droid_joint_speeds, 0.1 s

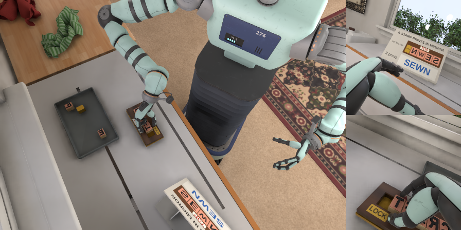R joints 47 65 -67 129 38 -83 148, 459 -185 817, 21 39 -90, 88 -48 0, 24, tips 13 13 104, 13 64 106, 5 36 62. L joints -33 41 10 131 108 -27 17, 329 273 882, 33 -87 -36, -94 -33 -9, 81, tips 13 10 103, 18 -89 104, 3 -89 105. Torso joints 219. Base. Camera 731 44 1673, -39 -18 -90, -50 87 4

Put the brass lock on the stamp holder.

[0.08, 0.09, 0.09, 0.12, 0.21, -0.09, -0.01, 0.73, 0.000, 0.000, 0.000, 0.000, 0.000, 0.000, 0.000, 0.000, 0.000, 0.00, 0.00, 0.00, 0.00, 0.00, 0.00, 0.00, 0.00, 0.000, 0.000, 0.000, 0.000, 0.000, 0.000, 0.000, 0.000, 0.000, 0.000, 0.000, 0.000, 0.00]
